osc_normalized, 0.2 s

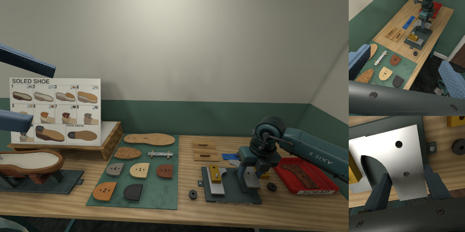R 466 -187 90, 0 -1 -100, 17 -98 1, 52. L 245 237 466, 56 -61 -56, -81 -53 -23, 110. Base. Camera 117 18 532, 83 17 -54, 21 -98 0

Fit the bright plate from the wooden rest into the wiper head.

[-0.003, -0.001, -0.003, -0.005, -0.007, -0.002, 0.24, 0.000, 0.000, 0.000, 0.000, 0.000, 0.000, -1.00, 0.000, 0.000, 0.000]
